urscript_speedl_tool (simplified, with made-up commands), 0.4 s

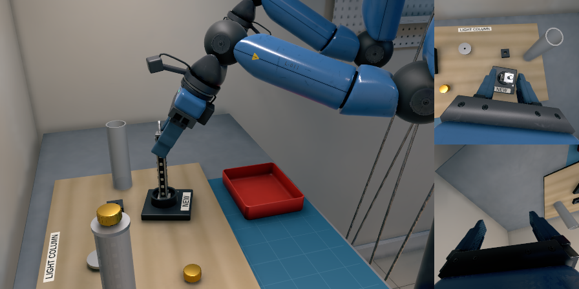R -10 280 1053, -47 88 -1, 1 0 -100, 94. L -102 328 695, -53 85 1, 1 0 100, 44. Base. Camera 484, 0 43 90, 100 0 0

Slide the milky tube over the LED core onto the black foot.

right: speedl(in_tool([0.000, 0.000, 0.000, 0.00, 0.00, 0.00]), a=5)
right: rq_move(0)
left: speedl(in_tool([0.055, 0.002, -0.103, 0.03, 0.00, -0.06]), a=5)
left: rq_move(118)
set_base([0.000, 0.000, 0.000])
